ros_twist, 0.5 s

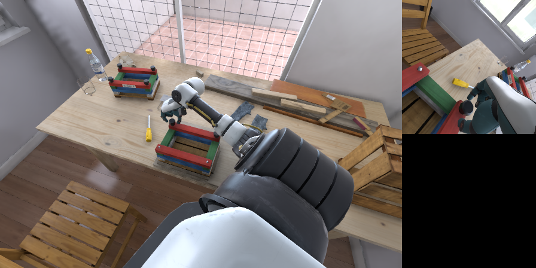R 483 -391 158, 0 -1 -100, 87 49 0, 26, tips 15 18 124, 15 75 125, 6 44 74, -10 40 66, -21 39 60. Base. Head -51 54. Camera 37 -63 793, 37 -45 -81, -77 -64 0

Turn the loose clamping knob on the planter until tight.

twist: {linear: {x: 0.004, y: -0.003, z: -0.003}, angular: {x: -0.01, y: 0.00, z: 1.65}}
gripper: {position: 0.026}
thumb: {thumb_x: 0.000, thumb_y: 0.000, thumb_z: 0.000}
index: {index_x: 0.000, index_y: 0.000, index_z: 0.000}
middle: {middle_x: 0.000, middle_y: 0.000, middle_z: 0.000}
ring: {ring_x: 0.000, ring_y: 0.000, ring_z: 0.000}
little: {little_x: 0.000, little_y: 0.000, little_z: 0.000}
cmd_vel: {linear: {x: 0.000, y: 0.000}, angular: {z: 0.000}}
head: {pan: 0.00, tilt: 0.00}
